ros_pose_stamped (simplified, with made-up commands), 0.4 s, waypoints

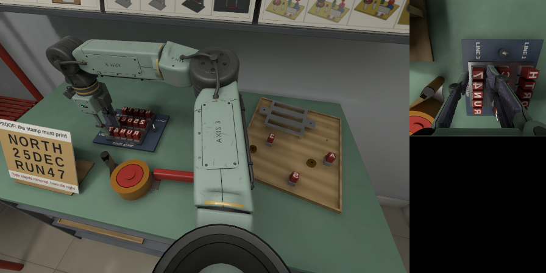R 599 429 869, 0 0 -100, 100 2 0, 34. Base. Head 12 49. Camera 232 16 1335, 64 14 -76, 21 -98 0
pose: {position: {x: 0.5993, y: 0.4286, z: 0.8694}, orientation: {x: -0.700, y: -0.714, z: -0.001, w: 0.002}}
gripper: {position: 0.0340}
base: {forward: 0.0000, left: 0.0000, turn_left: 0.000}
head: {pan: 0.210, tilt: 0.863}

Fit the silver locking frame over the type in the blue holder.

pose: {position: {x: 0.6239, y: 0.3433, z: 0.9025}, orientation: {x: -0.709, y: -0.703, z: -0.036, w: 0.037}}
base: {forward: -0.0001, left: 0.0000, turn_left: 0.000}
